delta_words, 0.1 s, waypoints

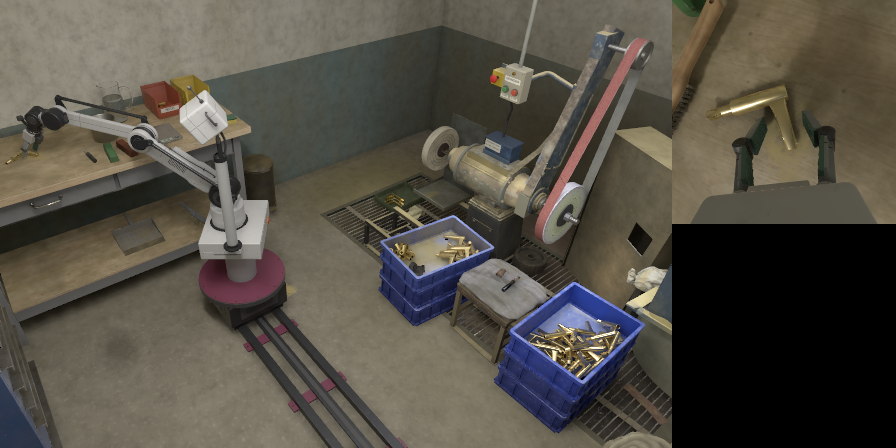R -1517 1255 2270, -50 85 18, 34 0 94, 54. Base. Camera 2179, 0 60 80, 100 -1 0

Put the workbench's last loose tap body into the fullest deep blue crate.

R left 1 down 4 tipaway 0 close 1 B500500500
